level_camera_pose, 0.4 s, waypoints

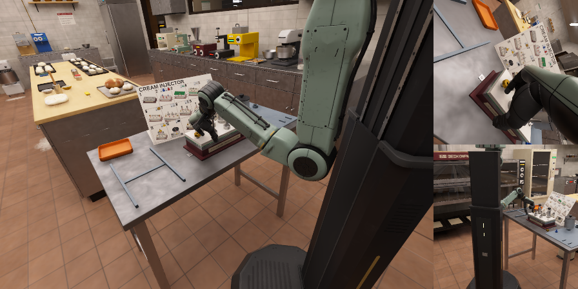R -67 427 761, 27 93 26, -70 0 71, 44, tips 20 9 149, 20 93 150, 8 52 89, -13 49 80. Base. Camera 535, -3 53 85, 100 6 0
R483607440527593526430500571044t500500500i500500500m500500500r500500500 B500500500

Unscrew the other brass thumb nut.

R478607447527593526430500572051t500501500i499513500
